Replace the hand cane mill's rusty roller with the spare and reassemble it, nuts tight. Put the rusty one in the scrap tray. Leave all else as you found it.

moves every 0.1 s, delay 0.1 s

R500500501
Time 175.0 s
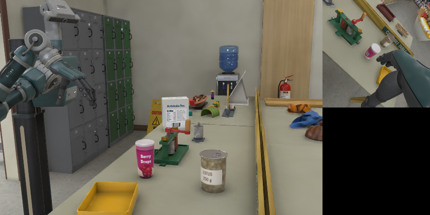C511 R427543505500600499600500492096t515488623i521606624m504606625r487607622l472604602e352555486

R507500506500501500500
R519500513500503500500
R532501521500505500500
R541501526500507500500
R544501529499507500500
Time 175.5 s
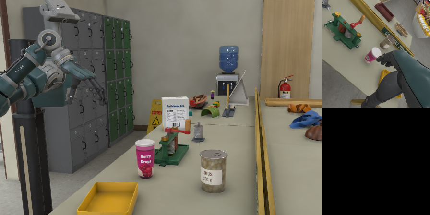C511 R437543511500600500599500487096t515488623i521606624m504606625r487607622l472604602e356549483

R545501530499507500500
R545501531500508499500
R546500530500508499500
R545501530500508499500
R545501530500508499500e552455508
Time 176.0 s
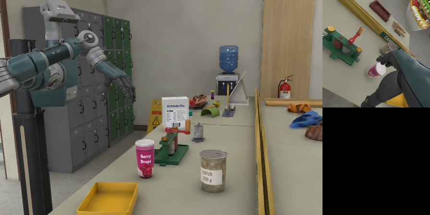C511 R461544526499600499596501473096t515488623i521606624m504606625r487607622l472604602e378521476

R545501530500507499500
R545501531500507499500e551460520
R544500530500507499500e548462525
R543500529500508499500e547468529
R539501527500507499500e540470531
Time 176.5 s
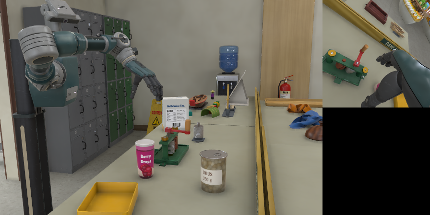C511 R486545542499600500592501461096t515488623i521606624m504606625r487607622l472604602e407497485

R533501523500505499500
R521499515500503499500
R507499506500502499500
R500499501
hold
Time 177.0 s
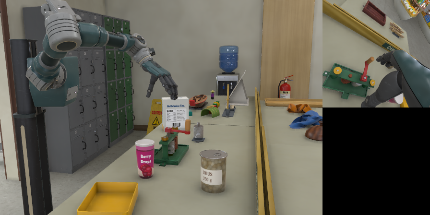C511 R498546550500600500589500454096t515488623i521606624m504606625r487607622l472604602e422487497

hold
hold
R499499502
R498498502
hold
hold
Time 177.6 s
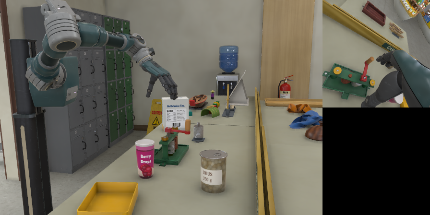C511 R498546550500600500589500454096t515488623i521606624m504606625r487607622l472604602e422487498

hold
R499499500
R499498496
R498496490499502499500
R496493482497503499500
R494490475496504498500e483497492
R492488468496505498500e477496489
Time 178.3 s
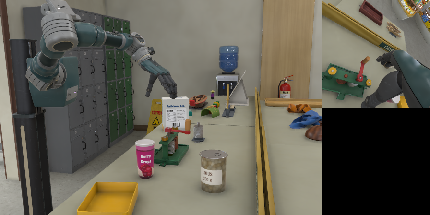C511 R497544545501600498588498452096t515488623i521606624m504606625r487607622l472604602e419487496

R489487462496506498500e473499487
R485487458496506498500e470503485
R482488455496507499500e467504485
R479489453496508499500e466507485
R476492454496508499500e464512484
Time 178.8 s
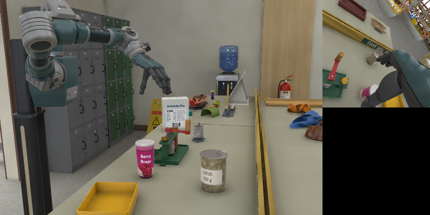C511 R491538524504600491582492443096t515488623i521606624m504606625r487607622l472604602e404487489

R473496456498507500500e464518484
R472500460499506501500e465523485
R472505465501505501500e467528486
R474510471502504501500e471531488
R477514478503503502500e477536489
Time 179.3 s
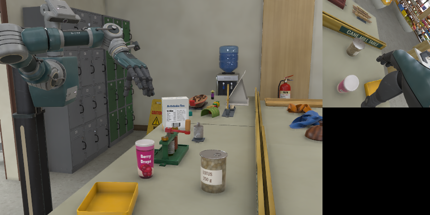C511 R478537500503599488574490433096t515488623i521606624m504606625r487607622l472604602e385497481

R480517487503500502500e482540491
R485519494504498502500e488541493
R490520502504496502500e496543495
R495520509504494502500e501543497
R500519516504492501500e507542499
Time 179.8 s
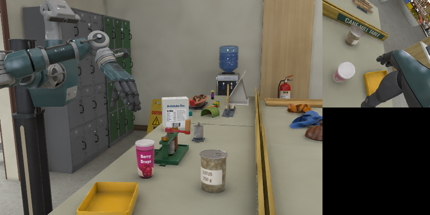C511 R468546493500600495575497433096t515488623i521606624m504606625r487607622l472604602e377518476

R504516520503491501500e513540501
R508512525503490501500e518536502
R510509527502490500500e520530504
R510505528501490500500
R509503527500490499500
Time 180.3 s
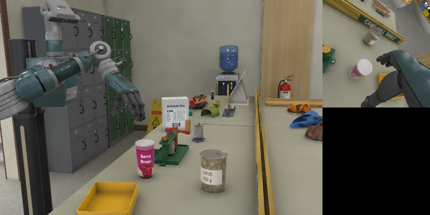C511 R470554504499600501585502447096t515488623i521606624m504606625r487607622l472604602e384537477

R509501526500490499500
R508500523500491499500
R507499520500493499500
R505498516499494499500e511503503
R503498512499496500500e507501501
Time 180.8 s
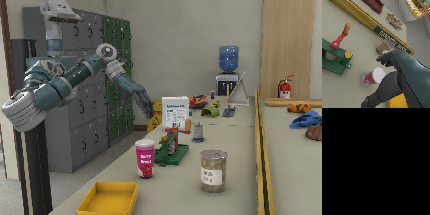C511 R475555516500600501592501462096t515488623i521606624m504606625r487607622l472604602e395546480

R501498507500497500500
hold
hold
hold
Rr500499500
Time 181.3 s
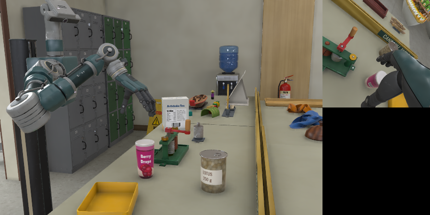C511 R476555519500600500594500466096t515488623i521606624m504606625r487607622l472604602e397546480

Ri501500500m501500500r500482501l500495503
Ri502500500r501452490l503467506
Rm502500500r502437461l507440489
Ri502500500r502454449l507441461
Rr502480458l502468454
Rr501497482l501493468
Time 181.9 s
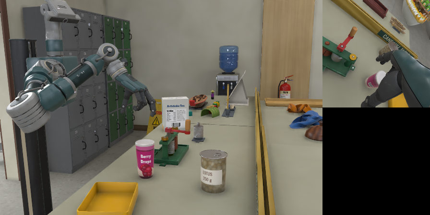C511 R476555519500600500594500466096t515488623i523606624m506606625r489542588l478546593e397546480

Rl501501490
R500500502500501500500t500502501i500495501m500498500r500500495l501500495
R506500505499507500500t500507501i500489501m500492500
R513499509499514500500t500511501i500486501m500488500e530507510
R517498511499518501500t500512501i500488500m500488500e536502512
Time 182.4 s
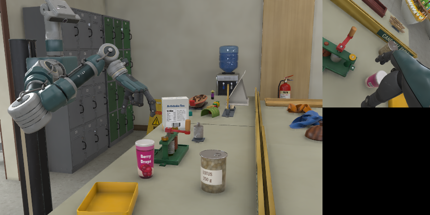C511 R477555519500600500593500462096t515490624i524600625m506604625r490540567l479539560e400548481

R517497511499518501500t500513500i500489500m500488500e535496512
R516497511499518500500t500512500i500489500m500488500e531491511
R516497511499518500500t500512500i500490500m500488500e526479507
R517497511499518500500t500505500i500496500m500494500e523464504
R517498511500518501500t500504500i500497500m500495500e521459504
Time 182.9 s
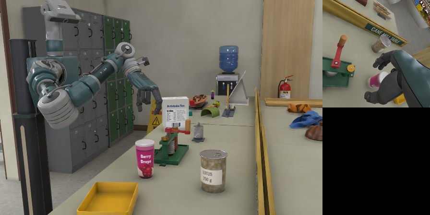C511 R487554524499600499575501434059t515509624i524581626m506584625r490540566l479539559e419544488

R516498510500518501500t500503500m500497500e520459507
R516497510499518500500t500504500e520460510
R516497510499519500500t500507499i500495499m500496499l500501500
R516498510499519500500t500501500i500500499m500499500e521468517
R516500510499518500500i500501500e520469519
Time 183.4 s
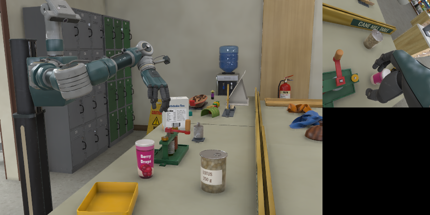C511 R496553529497600500548501412048t515515624i524578625m506579625r490540566l479539559e431523493

R516498509499518500500t500498500e519471521
R516500510500518500500e519476523
R516500510500518500500e520482525
R516502510500518500500e521487527
R516503510499518501500e520487529
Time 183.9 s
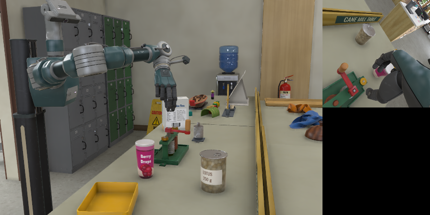C511 R506554534496600500516501401048t515515624i524579625m506578625r490540566l479539559e442509505

R515505510499518500500e519490529
R513507509499518500500e517496527
R510512507500518500500e515501524
R507517505500517500500e513503521
R503523503500511500500e509504514
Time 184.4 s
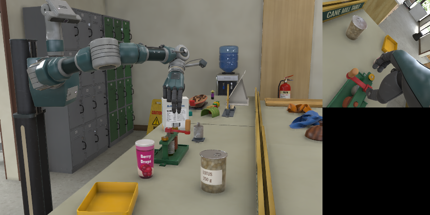C511 R514558538495600501481500402048t515515624i524579625m506578625r490540566l479539559e451505519

R500528502500504500500e506502509
R499528501e504500507
R499524501e503500506
R499515501e502501504
Re502502502
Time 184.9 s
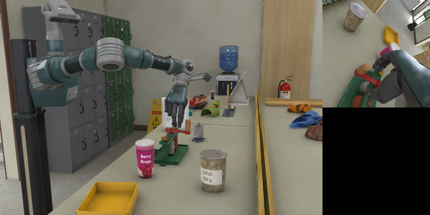C511 R515572539495600502471500404048t515515624i524579625m506578625r490540566l479539559e454505524

hold
hold
hold
hold
R499504498t500505500i500495500m500495500
R499508497499501499500t500511500i500489500m500489500
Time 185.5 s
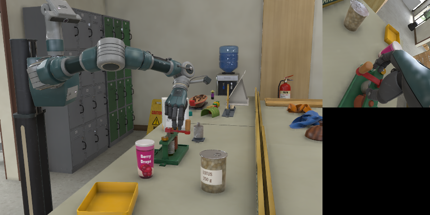C511 R515574539495600502472500404048t515515624i524579625m506578625r490540566l479539559e454505525

R499510497t500512500i500488500m500488500
R499509499t500511500i500488500m500488500
R498506500t500509500i500488500m500489500
Rt500509500i500494500m500495500
Rt500502501i500495500m500495500
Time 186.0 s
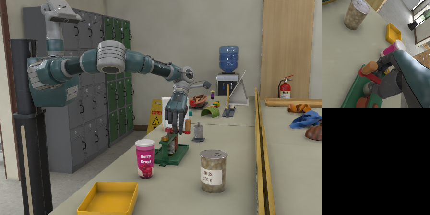C511 R514578538495600501471499404016t515530624i524561626m506561626r490540566l479539559e454508524

Rt500503500i500499499m500499499
Rt500507497i499494498m500494497r500501499
Rt502518493i498489496m500490495r500500497l500500498
R499497501499500497500t503526489i497485495m499486494l501500497
R499493502499500495500m499487494r500500497
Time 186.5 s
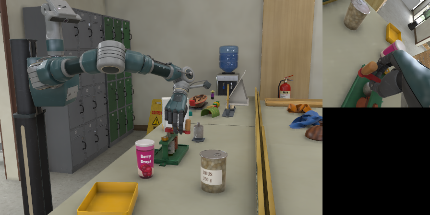C511 R514578537496600501471500404010t515534624i524558625m506559625r490540564l478540558e454508524

R499483501m499487494r500500497l501501498
R499476499500499499500r500500497l500500498
R499477486500496500500r500500497l500500498
R500487471499493500500t503524491m500488495r500500497l500500498e488492484
R501505460500491500500t503523491i498488495m500489495l500501498e487500479
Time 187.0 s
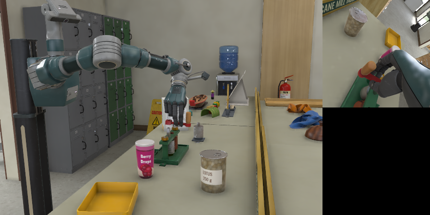C511 R515570533500600500475500403009t515534624i523558625m506558625r490540560l479540555e451503520

R501520458500490500500t503522491m500490495r500501498l500501498e488508478
R501528458499490500500t502520492i498489496m499490495r500501498l500501498
R501531461499491500500t502519493i498490496m499491496l500501498
R500535465500491500500t502518493r500501499
R500537470500490499500e492525483
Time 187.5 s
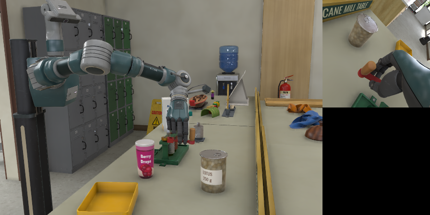C511 R516583511499600500492500400009t515534624i523558625m506558625r490541557l478541552e445507509

R500539477500491499500r499501499e494527487
R500539485500492499500t502520493r499501499
R500531494499495499500t502521492i498489496m500490495
R499520499499498500500t502522491r500502499
R499509502t502522492
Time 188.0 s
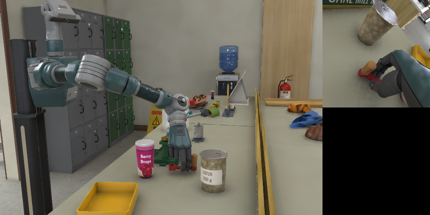C511 R516603502500600500506500400009t515534624i523558625m507558625r490542556l478542551e443520504

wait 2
Rt502516495i499491497m499492497
R499498501t500506498i500497499m499497499
Rt500499500i500501500m500501500
R499497501t500499500i499501500
R499488501t500498500i499502500m501502500
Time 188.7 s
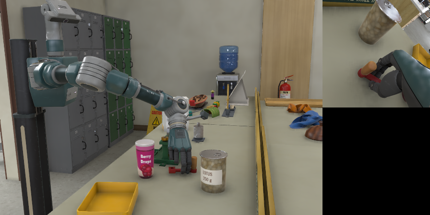C511 R516603502500600500505500400012t515532624i523559626m507559626r490543556l478542551e443520504

R499477501t500498500i500502500m500502500
R499469501t500495500i500507500m500507500r500499501l500499501
R498469501t500492500i501510500m500510500r500499502e495486497
R499479501t500494500m499508500r500498506l501498505e498488500
Rr500499504l501499504
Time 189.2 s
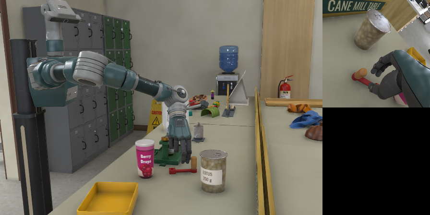C511 R516592502500600500505500400024t515527624i523565626m507566625r490543557l478541552e440515502

Rr500498507l501498504
Rr500499505l501498503
Rr500500501l500500502
Rt500496501i500505501m500497498
Rt500485502i498517502m499483486r500501499
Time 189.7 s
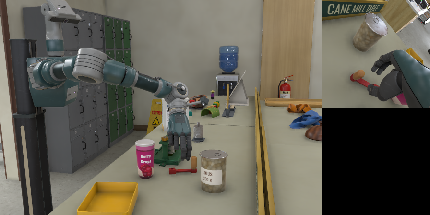C511 R516590502500600500506500400032t515524624i524570626m506570625r490540564l479538557e440513502

Rt500473501i496527500m499476469r500500501l500501501
Rt500470498i493529497m500478459r500500502l500500502
Rt500477497i494520496m501490468r500499503
Ri495510497m501498480r500500502
Rm501499491r500499501
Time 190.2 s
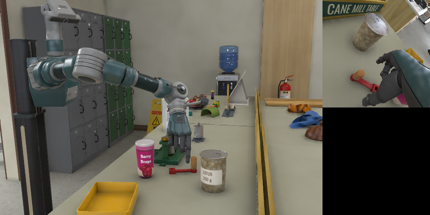C511 R516590502500600500506500400066t515493624i518603625m506544584r490541565l478539559e440513502

Rm500500495l501500500
hold
hold
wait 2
R499488504500498500500t500502501i500492502
R498478510500496500500t500507501i500486502
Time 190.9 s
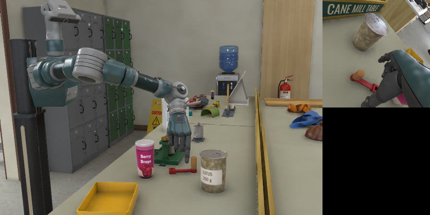C511 R516590502500600500506500400072t515488623i515606623m506544575r490540566l479539559e440513502

R497472523500494500500t500511501i500483501
R497473535500492500500t500514501i500487500
R496477544500491500500i500488500e504486508
R496482548500491500500i500487500e507486512
R496486550500492500500t500503498i500488500
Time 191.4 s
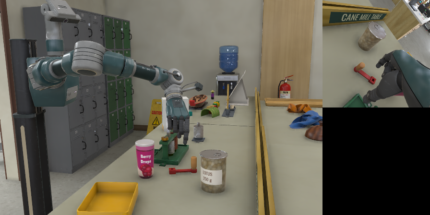C511 R515577518500600500519500402045t515504626i515584625m506544575r490540566l479539559e441505505

R495489550500492500500t500508499i500495500
R495491550500491500500t500511500i500497500
R495494551500491500500t500512500e513494519
R496496552501491500500t500501500i500497500e514494522
R496499551501491500500t501509499i501488498m500500498r500500499l500500499
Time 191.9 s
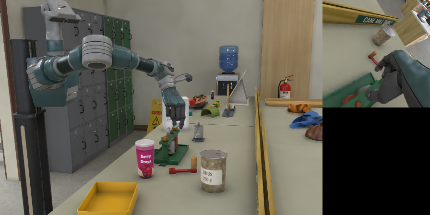C511 R513573542500600499533499406031t515514624i515575625m506544575r490540566l479539559e446502512

R495505548500492500500t500502500i500499500m500500499r500500501l500499500
R496512543500492500500t500504500i500502500
R497518527500494500500i499506501m500500501r500500501l500500501
R498520512500497500500t500501500e506508507
R499512503
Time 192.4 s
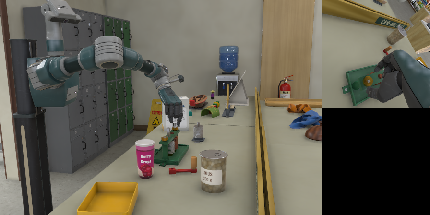C511 R511577565500600499547499412025t515518624i515573625m506544574r490540566l479539559e453504523

hold
hold
hold
R499503500500501500500t500506500i500494500
R499506500500502500500t500511500i500489500
Rt500512500i501488500
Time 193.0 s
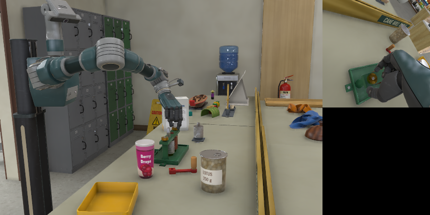C511 R511581565500600500547500412024t515520624i515573625m506543574r490540566l479539560e454505524

R499501501t500511500i501488500
Rt500505499i501492498r500500499
R499500501500499500500t502521492i504476490m500500497r500500497l500500498
R499500501500493500500t504536483i507463480l501500497
R499500502500486500500t505540479i508460477m500500497r500500497
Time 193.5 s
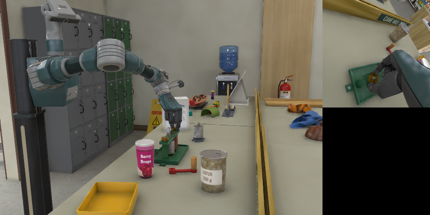C511 R511582565500600500546500411011t515528625i516565626m506544574r490540566l479539559e454506524

R499499501500478500500t505541479i508459477m500500497r500500497l501501497
R499499501500472500500m500500497r500500497e487495480
R499499501500470500500m500500497r500500497l500500498
R500499501500472500500m500500497r500500497l500500498
R500499501500482500500
